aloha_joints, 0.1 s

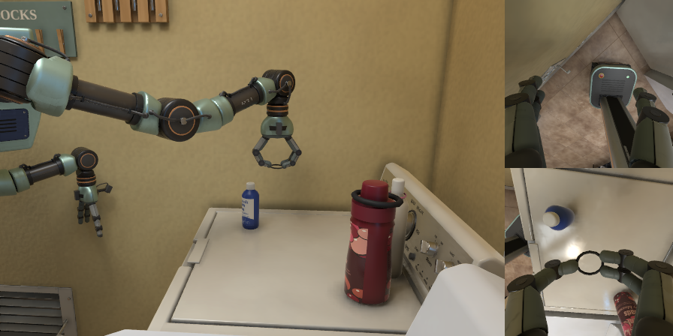R joints 64 5 44 3 -109 32, 681 -291 1119, 0 0 -100, 81 -59 0, 27, tips 0 -22 129, 12 21 130, -12 22 130. L joints -16 0 116 0 -100 90, 329 238 868, 0 0 -100, 0 -100 0, 126, tips 0 75 145, 12 -74 147, -12 -74 147. Torso joints 844. Camera -90 -1086 1413, 63 73 -26, 76 -65 0
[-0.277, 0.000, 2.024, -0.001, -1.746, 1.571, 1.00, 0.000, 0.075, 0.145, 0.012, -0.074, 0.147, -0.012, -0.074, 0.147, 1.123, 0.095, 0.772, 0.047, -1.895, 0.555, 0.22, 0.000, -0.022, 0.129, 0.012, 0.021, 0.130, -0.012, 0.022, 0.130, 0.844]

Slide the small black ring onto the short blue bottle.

[-0.278, 0.000, 2.025, -0.001, -1.747, 1.571, 1.00, 0.000, 0.075, 0.145, 0.012, -0.074, 0.147, -0.012, -0.074, 0.147, 1.092, 0.073, 0.802, 0.039, -1.895, 0.407, 0.10, 0.000, -0.019, 0.128, 0.012, 0.019, 0.129, -0.012, 0.019, 0.129, 0.844]
